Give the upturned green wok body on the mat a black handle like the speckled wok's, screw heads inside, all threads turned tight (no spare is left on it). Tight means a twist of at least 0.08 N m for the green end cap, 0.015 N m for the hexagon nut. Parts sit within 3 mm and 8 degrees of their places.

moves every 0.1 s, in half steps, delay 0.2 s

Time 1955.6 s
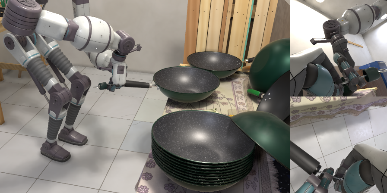C528 R463665600456568558515570430000t520551652i530566655m506563655e393566528 L473667604510544411464585538000t522450652i525433654m509445579e402661759

Rt500498500i500500499m500502500
Rt499487501i500511501m500514501
Rt499474501i500521501m499529503
Rt500471501i500524501m500528500
Rt501480500i500520500 L500500500
Ri500511499m501508497
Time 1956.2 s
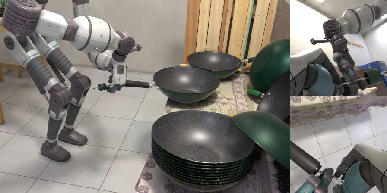C528 R463665600456568558515570430035t519530654i530584655m505587657e393566528 L473667604510544411464585538000t521450652i525433654m509445579e402661759

Rt501497500m500503499
Rt501499500
hold
Rt501501500
hold
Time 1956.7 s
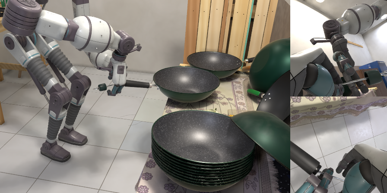C528 R463665600456568558515570430054t521521653i530595654m505595654e393566528 L473667604510544411464585538000t521450652i525433654m509445579e402661759

hold
Rt501500500
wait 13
R508490488
R516480476 Lt503489497m500499499
R519476472
R517478472
